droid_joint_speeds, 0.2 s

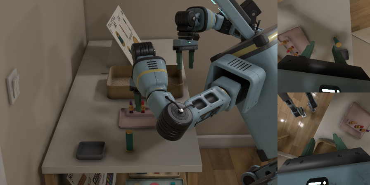R joints 132 13 -76 98 -69 92 -79, 415 41 171, -15 21 -96, 22 96 18, 60. L joints 45 87 18 124 -74 116 -138, 341 441 162, 0 0 -100, -7 100 0, 60. Torso joints 315. Base. Camera -614 1663 917, 57 -71 -41, -79 -61 -3

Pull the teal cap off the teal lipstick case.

[-0.08, 0.03, 0.00, 0.06, -0.03, -0.13, 0.09, 0.45, -1.13, -0.01, 1.05, -0.05, -0.07, -0.03, -0.09, 0.46, 0.014, 0.000, 0.000, 0.00]
